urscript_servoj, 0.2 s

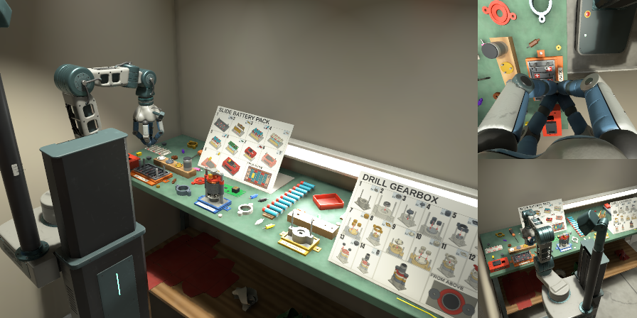R joints 72 14 -14 120 -1 75 -129, 132 -413 197, 0 0 -100, 72 69 0, 7, tips 0 -13 155, 13 0 155, 0 13 155, -13 0 155. Torso joints 576. Base. Camera -1105 468 791, 59 -69 -41, -76 -65 1
servoj([1.2529, 0.2460, -0.2462, 2.0863, -0.0106, 1.3044, -2.2488])
rq_move(243)
set_thumb([0.000, -0.013, 0.155])
set_index([0.013, 0.000, 0.155])
set_middle([0.000, 0.013, 0.155])
set_ring([-0.013, 0.000, 0.155])
set_torso([0.576])
set_base([0.000, 0.000, 0.0000])

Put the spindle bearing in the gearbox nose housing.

servoj([1.2563, 0.2480, -0.2474, 2.0866, -0.0153, 1.3052, -2.2497])
rq_move(255)
set_thumb([0.000, -0.007, 0.152])
set_index([0.001, 0.000, 0.148])
set_middle([0.000, 0.001, 0.148])
set_ring([-0.001, 0.000, 0.148])
set_base([-0.002, 0.000, 0.0006])
